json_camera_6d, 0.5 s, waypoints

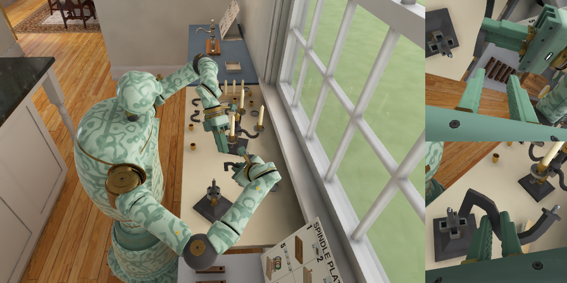R 91 98 1022, -34 -4 94, 67 -71 21, 12. L 37 27 969, 25 95 18, 37 8 -93, 30. Base. Camera 1023, 0 -74 -68
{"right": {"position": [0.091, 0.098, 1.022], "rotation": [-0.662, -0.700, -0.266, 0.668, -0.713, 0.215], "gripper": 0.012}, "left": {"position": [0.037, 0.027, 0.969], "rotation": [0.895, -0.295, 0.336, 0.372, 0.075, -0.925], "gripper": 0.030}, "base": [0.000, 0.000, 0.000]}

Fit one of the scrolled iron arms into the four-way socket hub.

{"right": {"position": [0.080, 0.101, 0.985], "rotation": [-0.766, -0.542, -0.346, 0.534, -0.836, 0.127], "gripper": 0.000}, "left": {"position": [0.037, 0.027, 0.969], "rotation": [0.894, -0.295, 0.336, 0.372, 0.075, -0.925], "gripper": 0.030}, "base": [0.000, 0.000, 0.000]}
